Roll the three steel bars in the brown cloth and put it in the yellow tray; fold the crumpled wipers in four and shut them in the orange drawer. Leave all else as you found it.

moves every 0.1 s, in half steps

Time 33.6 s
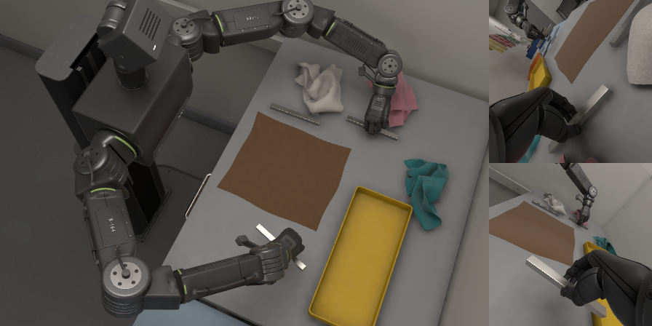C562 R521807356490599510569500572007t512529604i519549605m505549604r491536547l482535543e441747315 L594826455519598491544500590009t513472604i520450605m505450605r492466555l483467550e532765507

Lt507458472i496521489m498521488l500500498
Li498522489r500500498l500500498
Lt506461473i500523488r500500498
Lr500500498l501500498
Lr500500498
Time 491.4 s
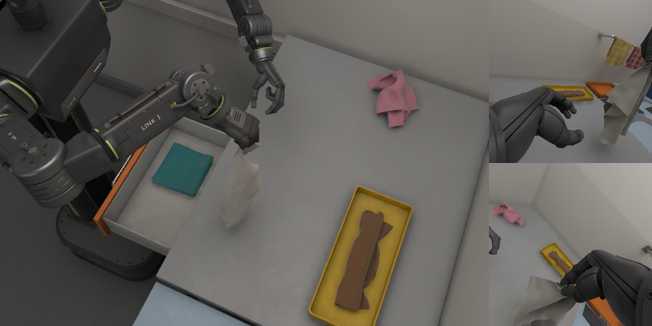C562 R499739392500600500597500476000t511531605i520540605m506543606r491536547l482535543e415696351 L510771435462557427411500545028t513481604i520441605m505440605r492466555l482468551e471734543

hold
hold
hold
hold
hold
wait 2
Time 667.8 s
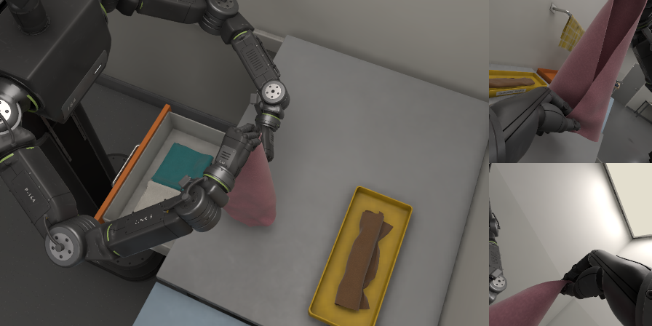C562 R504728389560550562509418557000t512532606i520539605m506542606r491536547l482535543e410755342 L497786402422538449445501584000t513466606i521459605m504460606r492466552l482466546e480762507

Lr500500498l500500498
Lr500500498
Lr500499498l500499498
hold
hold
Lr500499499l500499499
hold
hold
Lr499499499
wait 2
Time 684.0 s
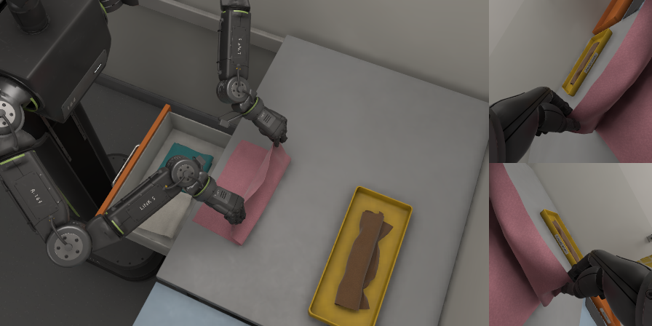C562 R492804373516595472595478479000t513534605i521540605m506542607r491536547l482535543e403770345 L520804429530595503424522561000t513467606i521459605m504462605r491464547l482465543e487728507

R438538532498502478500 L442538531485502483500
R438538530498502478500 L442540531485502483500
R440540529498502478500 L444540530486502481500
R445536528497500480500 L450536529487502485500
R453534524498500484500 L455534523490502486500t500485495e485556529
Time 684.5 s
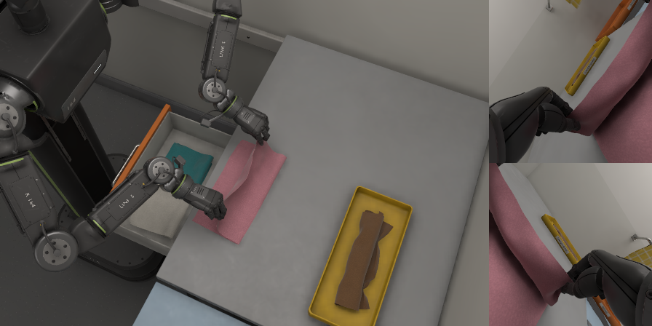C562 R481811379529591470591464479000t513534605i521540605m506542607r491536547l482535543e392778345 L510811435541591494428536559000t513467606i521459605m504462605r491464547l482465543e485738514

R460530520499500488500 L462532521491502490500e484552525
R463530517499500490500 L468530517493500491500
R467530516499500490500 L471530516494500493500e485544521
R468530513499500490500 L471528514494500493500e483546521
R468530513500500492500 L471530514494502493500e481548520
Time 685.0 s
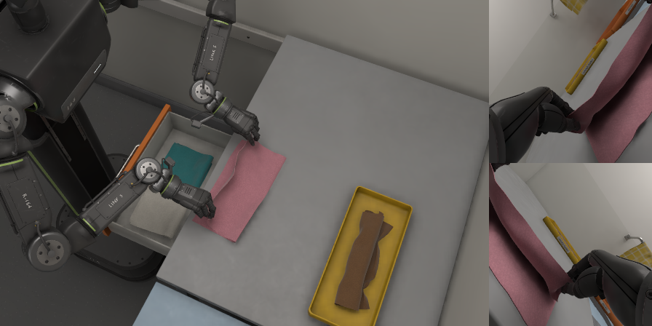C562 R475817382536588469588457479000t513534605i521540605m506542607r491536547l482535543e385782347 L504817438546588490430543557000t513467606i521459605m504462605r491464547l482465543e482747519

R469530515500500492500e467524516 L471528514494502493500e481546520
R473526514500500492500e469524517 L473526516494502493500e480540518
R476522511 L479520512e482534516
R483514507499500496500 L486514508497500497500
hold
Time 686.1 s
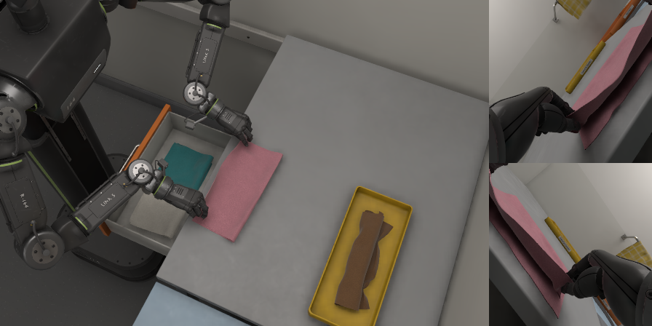C562 R471822384540586469586453479000t513534605i521540605m506542607r491536547l482535543e379786349 L500822440549586486432547556000t513467606i521459605m504462605r491464547l482465543e478756523

R501508498500498500500 L498508501
R499506498 L498506501
hold
R498500501
hold
hold
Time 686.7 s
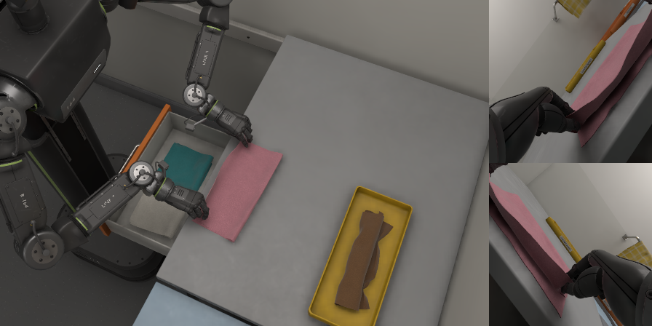C562 R471824384540586469586453480000t513534605i521540605m506542607r491536547l482535543e379786349 L500824440549586487432548556000t513467606i521459605m504462605r491464547l482465543e477757522

hold
R498500501i498494498 Lt500486495
Rt501506498i499500500m500499498r500500501l500500501 Lt500492497i499501499m501498499r500500501l500500501
Rt500494499i501511501m500510499r500499503l501499504 Lt499505499i501487502m502486501r500501505l501502505
Rt500485499i500519501m500518499r500498507l501497505 Lt499514499i500482501m501481501r501503506
Rt499483499i499519500m499518499l501498506 Lt499516498i500484499m500479500r500501507l501502506
Ri499513499m499512499 Lt500513499i499489498
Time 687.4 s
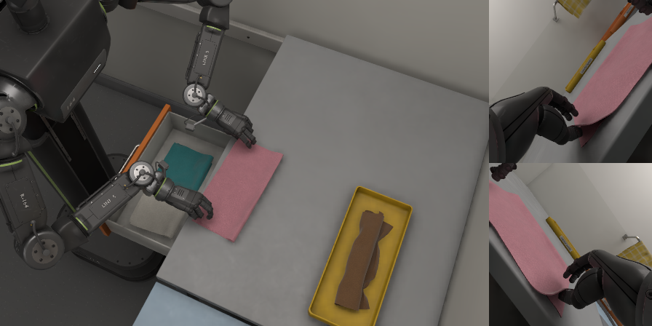C562 R471824384540586469586453480025t513521604i521558606m505559605r492534553l482532548e379786349 L500824440549586487432548556023t513479605i520445606m505442605r492466554l482467548e477757522

Rt500495500i499505499m500504500r500500502 Lt500506500i499493499m500494500
Rr500500502 Lt500501500m500499500r500500501l500500501
Rl500500501 Li500498500
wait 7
R496496501 L496496501501500502500
R494490502 L495492504
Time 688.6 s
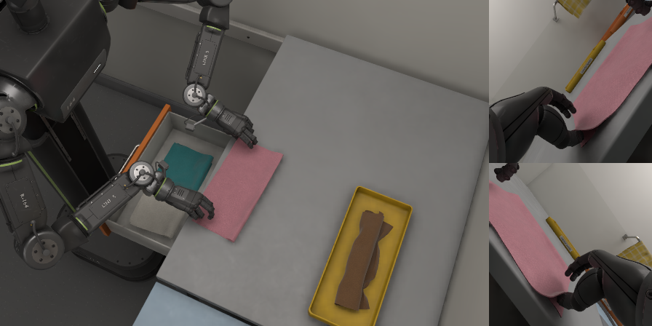C562 R471824384540586469586453480030t513518605i520561605m506561605r492534556l482532550e379786349 L500824440549586487432548556030t513482604i520439605m505439605r491466555l482467550e477757522

R488484503501500502500 L491484505502500501500
R485478504e489504499 L486478508502500501500
R481474505501500504500e485506500 L484474511503500503500
R480474503501500504500e482508503 L482472511503500503500
R482476503e483508505 L486476510
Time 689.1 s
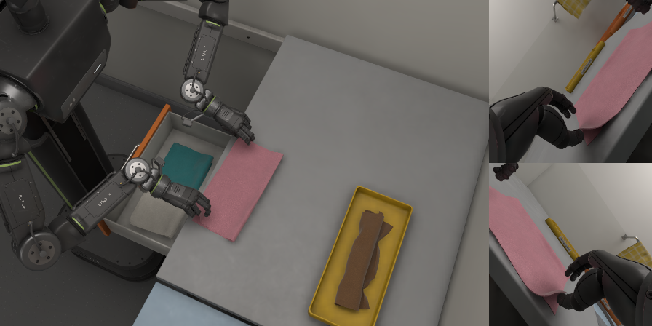C562 R468820385538587470587455480030t513518605i520561605m506561605r492534556l482532550e377787349 L498820442547587488431545557030t513482604i520439605m505439605r491466555l482467550e477755525

R486482502501500502500e485508506 L490482507
Re491506507 L493490504
L496494501501500502500
hold
R498498501
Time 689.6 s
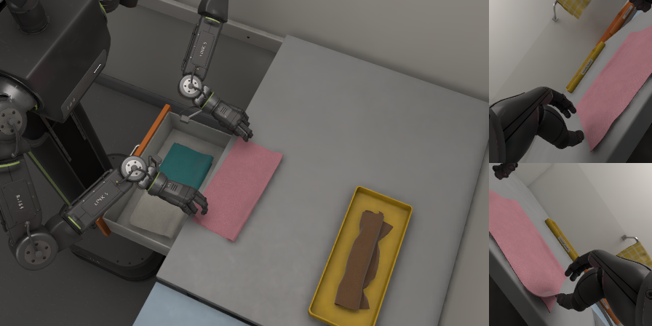C562 R467818385537588470587456480030t513518605i520561605m506561605r492534556l482532550e375788350 L497818443547588489431544557030t513482604i520439605m505439605r491466555l482467550e477753526

L498498501
hold
R498498501501500502500t500497500i500503500m500503500 Lt500503500i500497500m500497500
R493492498503498503500t500492500i500508500m500508500 L502494499501504504500t500509500i500491500m500492500
R490484494506496507500t500486500i500513500m500514500 L507490496502510508500t500514500i500486500m500487500
R488476493511492509500 L516484491504520515500i500489500m500489500
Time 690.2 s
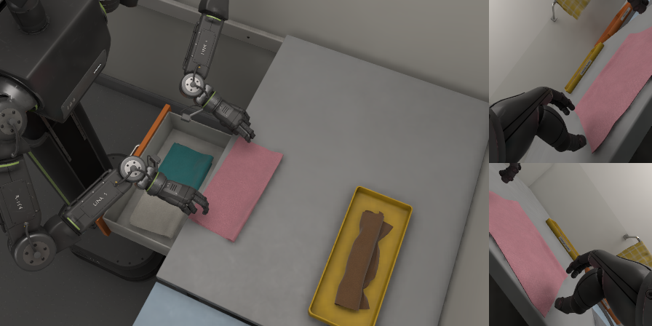C562 R466817385536589472589458480049t513509605i520570605m506571606r492534556l482532550e375787349 L497817442544589488431542559049t513491604i520429605m505430605r491466555l482467550e477752526

R490470494514486513500 L522482483506528521500
R498472499515478515500 L526480480508534523500
R505480503513470517500 L524482475508538523500e513444501
R512486505513466515500 L523486473508538521500e516446489
R517490508513464515500 L522488469508540521500
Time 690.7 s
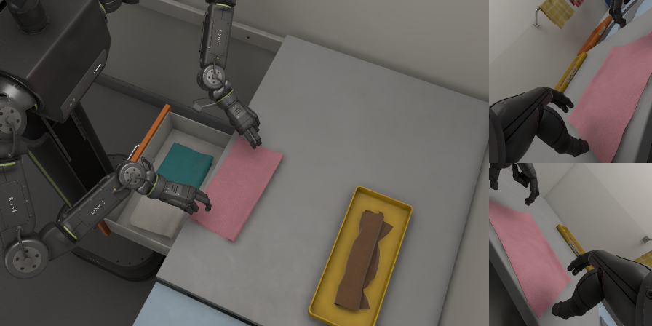C562 R466813385530594485595469492058t513504605i520574605m506575605r492534556l482532550e375780342 L502815438527595485442529576058t513496604i520426605m505425605r491466555l482467550e479743528

R520494513513464515500 L522490467507540519500
R521496517513462515500 L521490463509540516500
R521498521508460514500 L520492461508540514500
R521500521506458513500 L518494460507540510500
R519502524503456512500 L517496458507540509500
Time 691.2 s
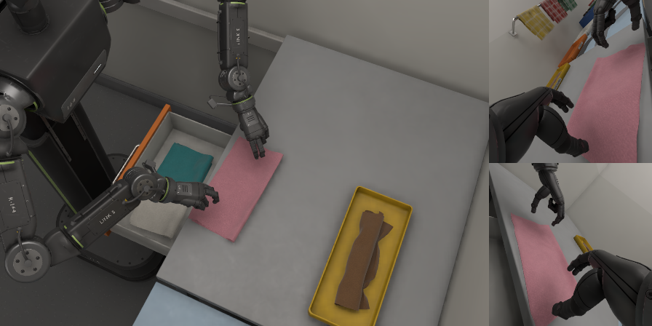C562 R471813389522597498596478516058t513504605i520574605m506575605r492534556l482532550e380774338 L505814430513598485462519591058t513496604i520426605m505425605r491466555l482467550e483733520

R518504528501456512500 L517498456508542508500
R519504530501456512500 L517500456508542508500
R519506532501456512500 L517500456508542508500
R519506530501456512500 L515500456508540506500
R519506532501456510500e556466501 L512500455508540506500e502474396
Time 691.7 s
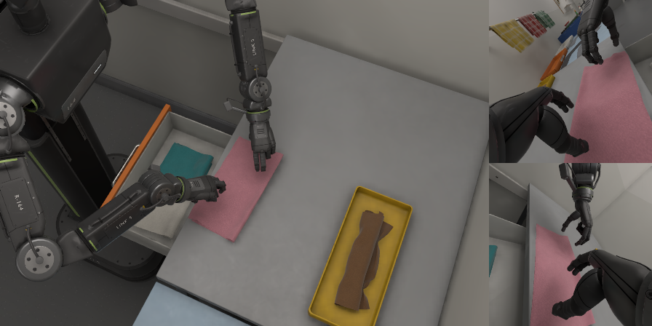C562 R474814395514599504589486544058t513504605i520574605m506575605r492534556l482532550e388768337 L509815421504599488488513599058t513496604i520426605m505425605r491466555l482467550e487722501

R520506534499456511500 L508500454509540504500e500494404
R521506538498456509500 L503504453509542504500
R520506542496456509500 L497506451511542501500
R521508544494456508500 L492508450510542499500e492524421
R521508546494456508500 L489508447508544500500e490534426
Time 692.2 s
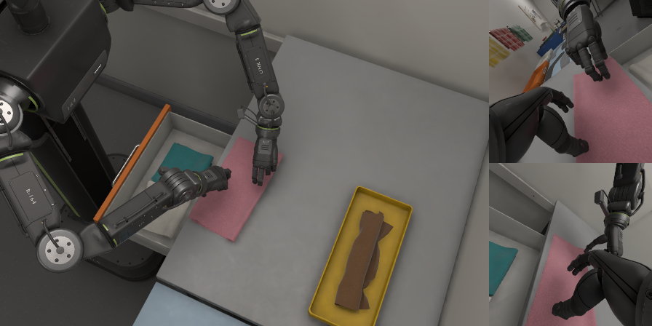C562 R478816403506600504573493568058t513504605i520574605m506575605r492534556l482532550e400763339 L509816412500600494517506598058t513496604i520426605m505425605r491466555l482467550e486722484

R522508548493456506500 L487510447508544498500e490546434
R519508547493456506500 L486512450508544498500e488550437
R518510543493458506500e540498530 L487514454508542498500e485556440
R515514537493466506500e551500540 L487516460508534498500e483558449
R511518532495474504500 L489520468506524498500e485558461
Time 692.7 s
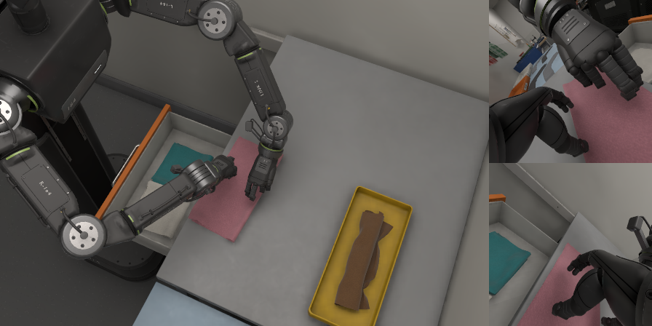C562 R482819410501600501551499586058t513504605i520574605m506575605r492534556l482532550e411762346 L507819402500600499543501590058t513496604i520426605m505425605r491466555l482467550e484731472

R508520523 L492520479503514497500
R504518513 L495520489
hold
R499506502
hold
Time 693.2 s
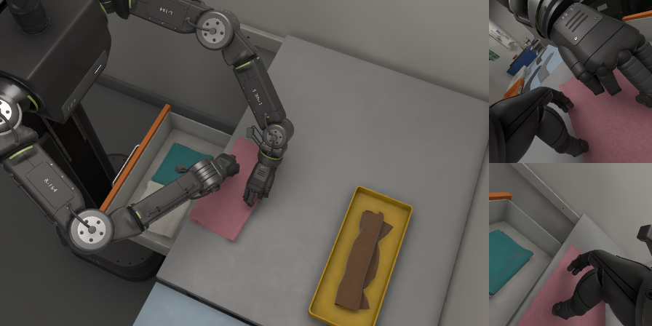C562 R483822413500600500547500588058t513504605i520574605m506575605r492534556l482532550e415763349 L506822400501600500547500588058t513496604i520426605m505425605r491466555l482467550e482737469

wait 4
R499498502
hold
hold
R499500502 L497502503
R497504503 L497506503e499518502
R497512503 L497512503e497524505
R496518501 L497516503e497532505
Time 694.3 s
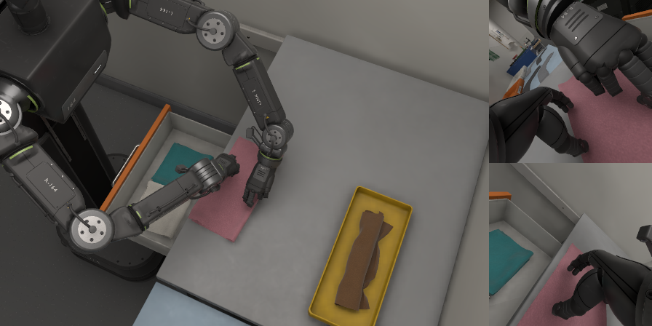C562 R483822413500600500547500588058t513504605i520574605m506575605r492534556l482532550e415763350 L506823400501600500547500588058t513496604i520426605m505425605r491466555l482467550e482738469

R498522501 L497520503
R498522501 L495522504
R496520501 L494518502
R496514501 L496514501
hold
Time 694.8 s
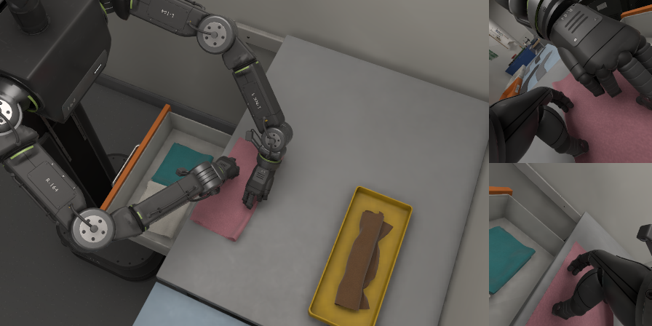C562 R483826413500600500547500588058t513504605i520574605m506575605r492534556l482532550e414765351 L506826400501600500547500588058t513496604i520426605m505425605r491466555l482467550e482742470

hold
hold
Rm500499500
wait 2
Rt500505500i500494500m500495500 Lt500494500i500505500m500505500
hold
Rm500495500 Lt500494500i500505500m500505500
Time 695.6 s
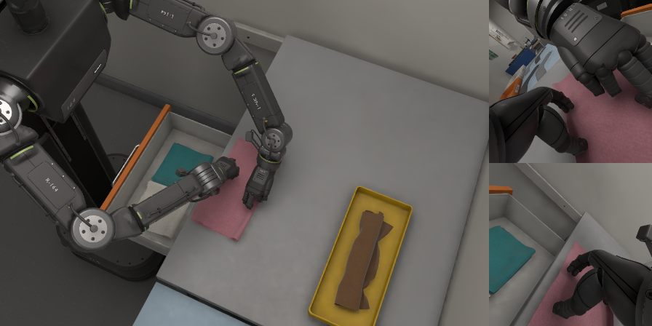C562 R483827413500600500547500588054t512505605i520572605m506573605r492534556l482532550e414766351 L506827400501600500547500588054t513494604i520427605m505427605r491466555l482467550e482743470

Rt500504500i500495500m500495500 Lt500495500i500505500m500505500
Rt500504500i500495500m500495500 Lt500495500i500505500m500505500
Rt500504500i500495500m500495500 Li500505500m500505500
Rt500504500i500495500m500495500 Lt500496500i500505500m500505500
Rt500504500i500495500m500495500 Lt500496500i500505500m500505500
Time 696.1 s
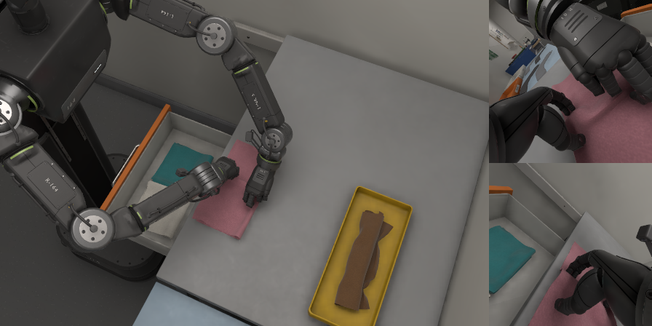C562 R483827413500600500547500588041t512511605i520564605m506565605r492534556l482532550e414766351 L506827400501600500547500588040t513487604i520434605m505434605r491466555l482467550e482743470

Rt500504500i500495500m500495500 Lt500496500i500505500m500505500
Rt500505500i500496500m500495500 Lt500496500i500505500m500504500
Ri500496500m500495500 Lt500496500i500505500m500504500
Rt500505500i500496500m500495500 Lt500496500i500505500m500504500
Rt500505500i500496500m500495500 Lt500496500i500505500m500504500
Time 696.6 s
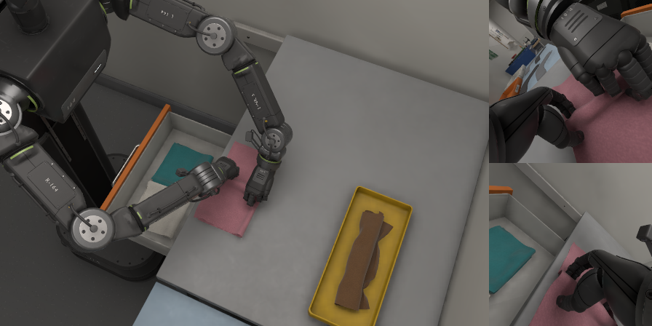C562 R483827413500600500547500588030t512516605i520558605m506559605r492534556l482532550e414766351 L506827400501600500547500588029t513482604i520441605m505440605r491466555l482467550e482743470

Rt500505500i500496500m500495500 Lt500496500i500505500m500504500
Rt500505500i500496500m500495500 Lt500496500i500505500m500504500
Rt500505500i500496500m500495500 Lt500495500i500505500m500504500
Rt500505500i500496500m500494500 Lt500495500i500505500m500504500
Rt500506500i500496500m500494500 Lt500495500i500506500m500504500
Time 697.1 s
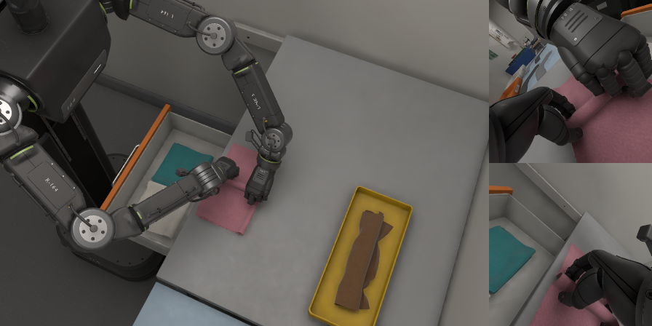C562 R483827413500600500547500588016t512522605i520551605m506551606r492534556l482532550e414766351 L506827400501600500547500588017t513477605i520448606m506447605r491466555l482467550e482743470

Rt500506500i500496500m500494500 Lt500495500i500506500m500504501
Rt500506499i500496500m500494499 Lt500495500i500506500m500504501
Rt501507499i500495500m500493499 Lt500494500i500506500m500505500
Rt501508499i500495500m499493499 Lt500494499i500507499m500506499
Rt501503499i500494499m499498499 Lt499494500i500507499m500506500
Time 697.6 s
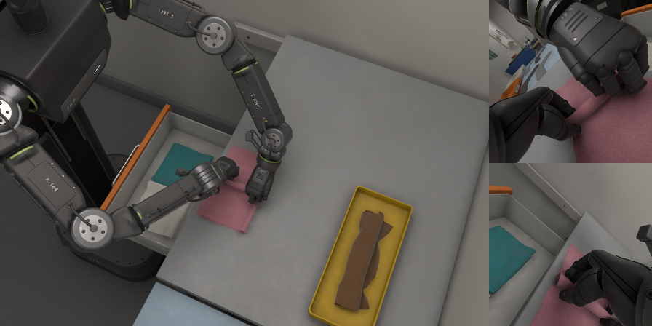C562 R483827413500600500547500588007t512526605i520546606m506545606r492534556l482532550e414766351 L506827400501600500547500588004t513471605i520456606m506453605r491466555l482467550e482743470

R498502501i500494499 Lt499494500i499506498m500505500
Ri500494499 Lt499498500m500506500
L499502502i499503499m500507499
Ri499497499 Lt500492498i499503499m499503499
Rt501507499m500497499r500500499l500500499 Lt501486496i498505498m499503497r500500499l500500499
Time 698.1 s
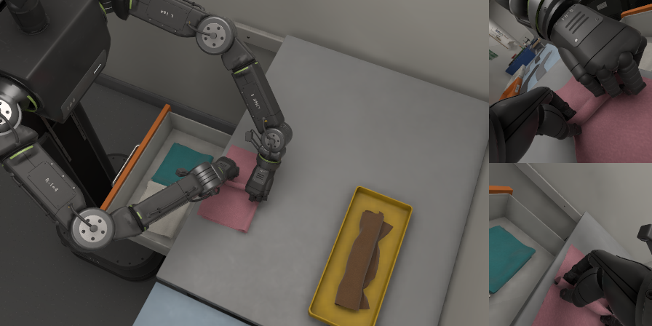C562 R483827413500600500547500588004t512526604i521541605m505545605r492534556l482532550e414766351 L506826400501600500547500588001t513473606i521459605m506458606r491466555l482467550e482743469

Rt502512497i498497499m500494498r500500497l500500498 Lt501481494i497507497m499505496r500500497l500500498
Rt502513496i498496498m500494497l501500498 Lt501481494l501500498
Ri498495498l501500498 Lm499506497l501500498
Rt502512496m499494497r500500498l501500498 Lr500500498l501500498
Ri498494498r500500498 Lr500500498
Rr500500498l500500498 Lr500500498l500500498
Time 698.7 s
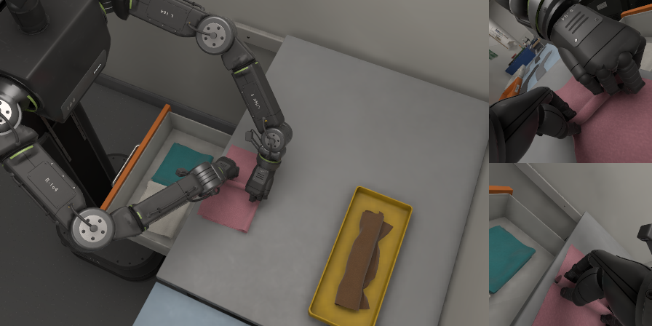C562 R483827413500600500547500588001t512528604i520541605m505544605r492534552l483533547e414766351 L506826400501600500547500588000t512471606i520459605m505457605r492466552l483467547e482743470

Rr500500498l500500498 Lr500500498l500500498
Rr500500498 Lr500500498
Rr500500498l500501498 Lr500499498l500500498
Rr500500498 Lr500499498l500499498
Rr500501498
Rl500501499 Lr500499499
Lr500499499l500499499
Rr500501499l500501499
Lr500499499
Rl500501499
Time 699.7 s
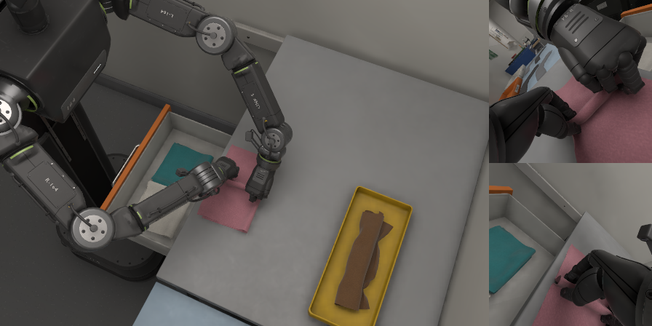C562 R483827413500600500547500588001t512528604i520541605m505544605r492535547l482535543e414766351 L506826400501600500547500588000t512471606i520459605m505457605r492464547l482465543e482743470

Rr499501499
R498496501 L499496502e501508504
R498486501 L499488502e503502510
R498470501 L499472502e508494514
R499452502 L496454501e511480518
R497438503 L496438501e512470521
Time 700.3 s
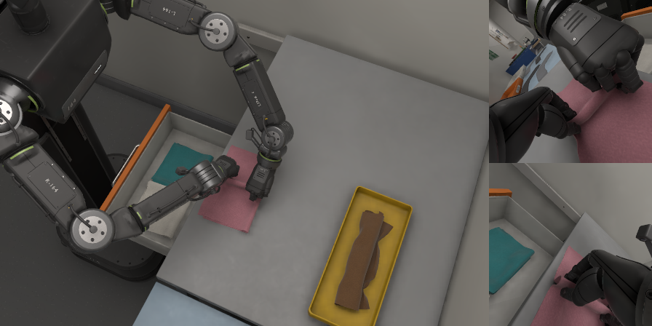C562 R483824413500600500548500588001t512528604i520541605m505544605r491536547l482535542e414764350 L506825401501600500547500588000t512471606i520459605m505457605r492464547l482465542e483741472

R496428501500498500500 L496428501e511464526
R496422499 L496420501500498500500e512454520
R496418499 L498418501
R497416497500498500500 L498414499
R495414497500496500500 L496414499499498502500
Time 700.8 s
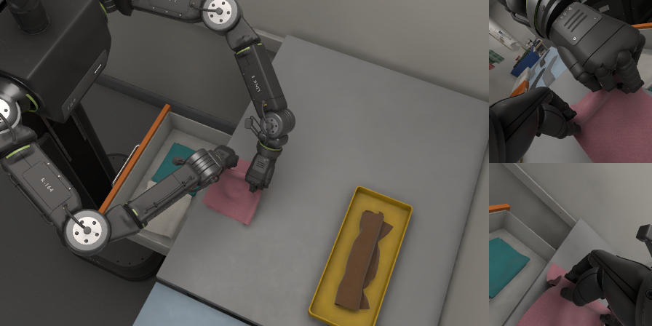C562 R483809413500600500547500588001t512528604i520541605m505544605r491536547l482535542e415757347 L506809400501600500546499589000t512471606i520459605m505457605r492464547l482465542e485731477

R495414497 L496412499499496502500
R495412497500496500500 L496412501
R496420499 L496418501
R496432499 L496432501500498500500
R496454499501498502500 L496452501
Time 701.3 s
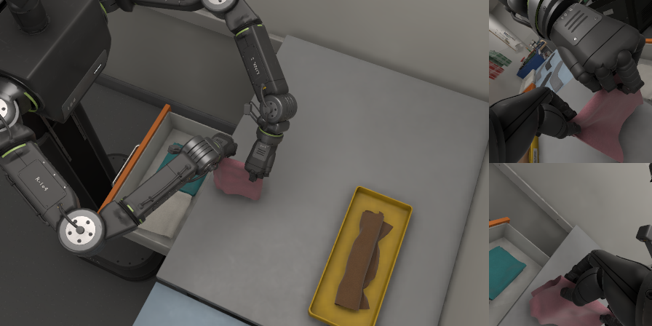C562 R482794412501600500545500589001t512528604i520541605m505544605r491536547l482535542e416750344 L505794400500600500545500589000t512471606i520459605m505457605r492464547l482465542e485720480

R498472499 L498472501
hold
hold
hold
L496498501
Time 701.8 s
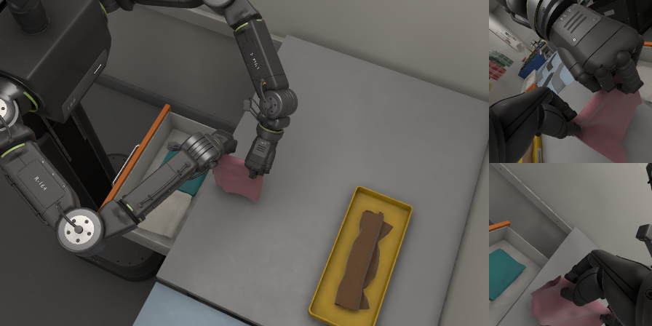C562 R482790412500600500544500590001t512528604i520541605m505544605r491536547l482535542e416749344 L505790400500600500544500590000t512471606i520459605m505457605r492464547l482465542e485718481

hold
hold
hold
hold
hold
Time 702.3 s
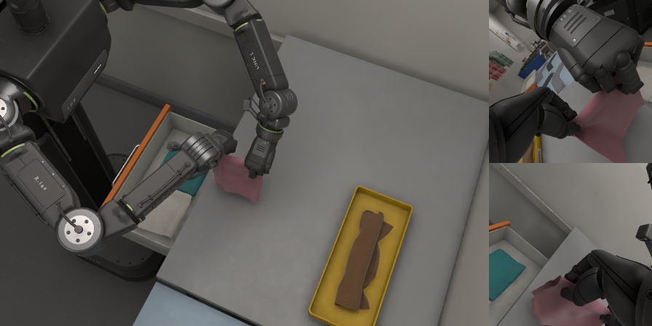C562 R482790412500600500544500590001t512528604i520541605m505544605r491536547l482535542e416749344 L505790400500600500544500590000t512471606i520459605m505457605r492464547l482465542e485718481

hold
hold
hold
hold
hold
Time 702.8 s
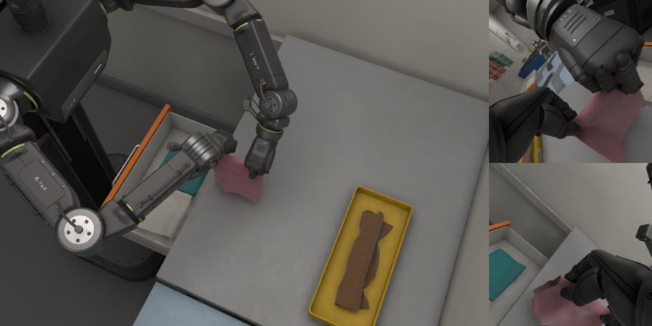C562 R482790412500600500544500590001t512528604i520541605m505544605r491536547l482535542e416749344 L505790400500600500544500590000t512471606i520459605m505457605r492464547l482465542e485718481

hold
hold
hold
hold
hold
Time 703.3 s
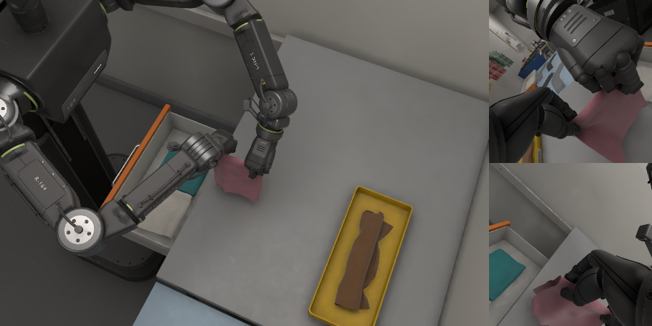C562 R482790412500600500544500590001t512528604i520541605m505544605r491536547l482535542e416749344 L505790400500600500544500590000t512471606i520459605m505457605r492464547l482465542e485718481

hold
hold
hold
hold
hold
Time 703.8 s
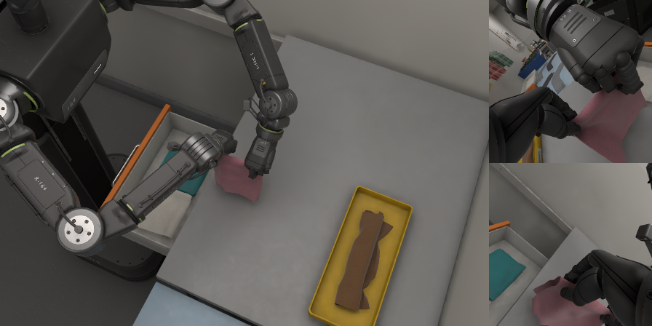C562 R482790412500600500544500590001t512528604i520541605m505544605r491536547l482535542e416749344 L505790400500600500544500590000t512471606i520459605m505457605r492464547l482465542e485718481

hold
hold
hold
hold
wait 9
R485500504 L484498502
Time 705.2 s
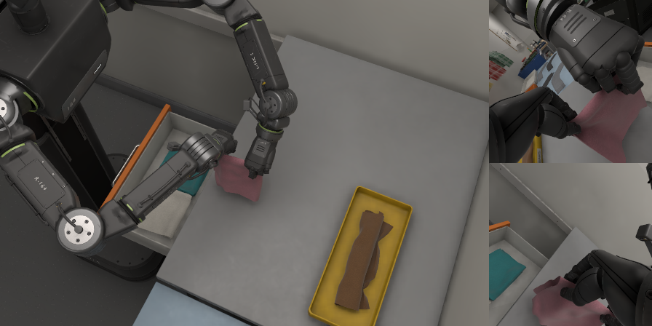C562 R482790412500600500544500590001t512528604i520541605m505544605r491536547l482535542e416749344 L505790400500600500544500590000t512471606i520459605m505457605r492464547l482465542e485718481

R468500505498500501500e488494487 L468500505
R444500507498498501500e477492477 L444500509498498501500
R424498509496498501500 L426500510
R411498510 L412498512
R406500512496498501500 L408498513497498503500
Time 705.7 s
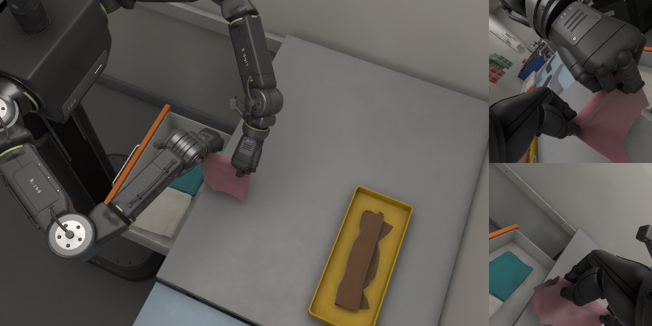C562 R472790413500600499544501590001t512528604i520541605m505544605r491536547l482535542e411748340 L495790401500600499543501590000t512471606i520459605m505457605r492464547l482465542e485714484

R405502510 L406500514
R406502512497498503500 L406500514497498503500
R406500512 L406500514
R406500512497496503500 L406500514496498501500
R405502510 L406502514497498503500
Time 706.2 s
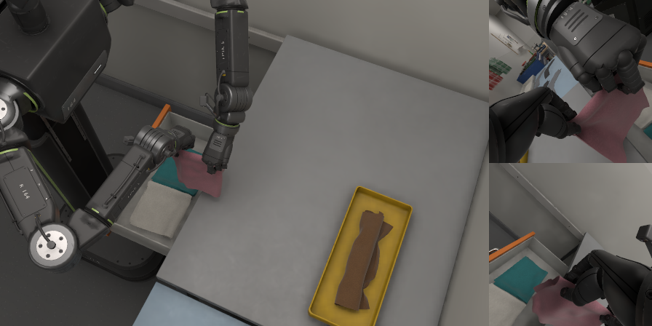C562 R454790415499600497543503590001t512528604i520541605m505544605r491536547l482535542e403748335 L478790404499600497542503591000t512471606i520459605m505457605r492464547l482465542e483706487

R407506510497496503500 L408506511497498503500
R412516506495498504500 L413516508495498504500
R420528504493498506500 L420528504493500504500
R429544497490498507500 L429544499489500505500
R436558495488500508500 L436558495487500506500
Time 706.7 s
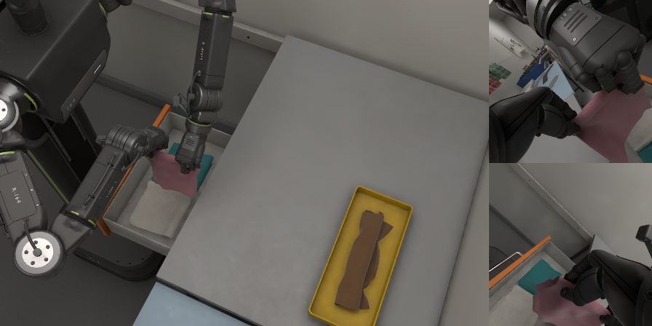C562 R439793416498600494541507591001t512528604i520541605m505544605r491536547l482535542e396750332 L462793405498600494541507591000t512471606i520459605m505457605r492464547l482465542e481703483

R442566492485500506500 L440566492486500508500
R443570491483500507500e482524501 L442570492484500509500
R448572492483500507500 L448572492483500507500
R455572494483500507500 L455572494483500507500
R466570497484500509500 L468570497483500507500
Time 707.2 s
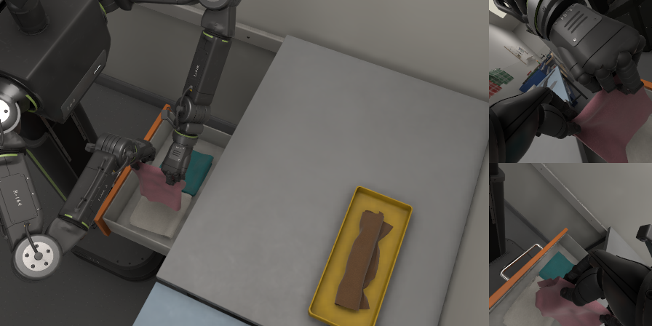C562 R427807413493598483541519589001t512528604i520541605m505544605r491536547l482535542e392755332 L450807402493598483540519590000t512471606i520459605m505457605r492464547l482465542e485717479

R479568500484500509500 L479568500483500507500
R490566503483500507500 L490566503483500507500
R498564507483500507500 L496566507483500507500
R501560512485500506500 L502562514483500507500
R505554519485500506500 L506556521485500506500
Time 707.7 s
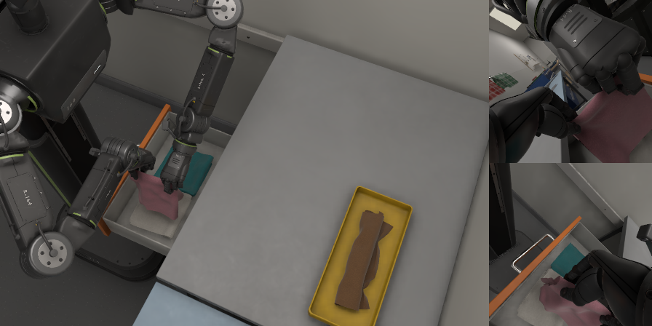C562 R425819413488596473540529587001t512528604i520541605m505543605r491536547l482535542e395762336 L448819402488596473540529587000t512471606i520459605m505457605r492464547l482465542e486740487

R511546530 L511546532489500505500
R515538537490498503500 L515538539490500503500
R517530547e550526546 L519532547
R520526550494500502500e559514548 L520528550494500502500
R521522552494500502500e566504550 L523524552494500502500
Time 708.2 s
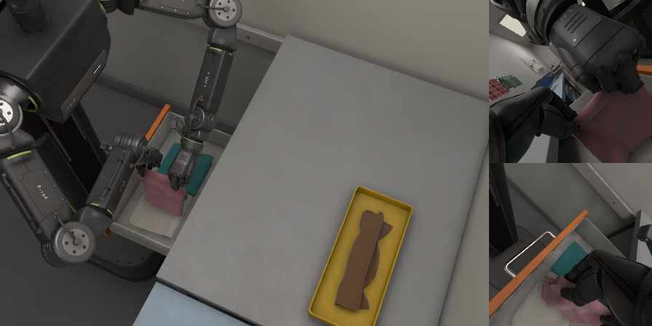C562 R428828420485593467538537585001t512528604i520541605m505543605r491536547l482535542e404768344 L451828409485593467539536585000t512471606i520459605m505457605r492464547l482465542e482756503

R521522552e560504550 L521524552495498504500
R520524550 L521524552498500501500
R520524548501500498500 L520526550502500499500
R519526547505500496500 L519526547503500497500
R516526543507500496500 L516526543506500498500
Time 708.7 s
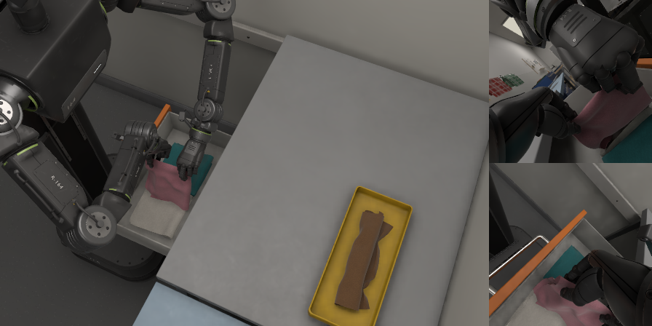C562 R432833429484592465538538584001t512528604i520541605m505543605r491536547l482535542e413771354 L455833418485593465538538584000t512471606i520459605m505457605r492464547l482465542e477763515

R515522537507500496500 L515522537506500498500
R511516530 L510516528506500498500e491504519
L507510519
R501504510502500499500
R499502502502500499500
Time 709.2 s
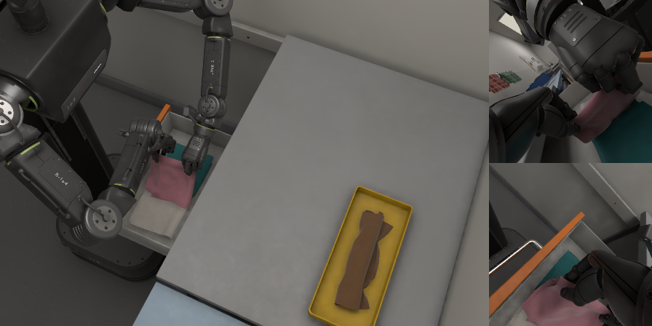C562 R435837435486594468539535585001t512528604i520541605m505543605r491536547l482535542e414773358 L458837424486594469539535586000t512471606i520459605m505457605r492464547l482465542e475764519

R498500501
hold
hold
R500502506502500499500 L499502504501500498500
R503508512504500499500 L503508512503500497500
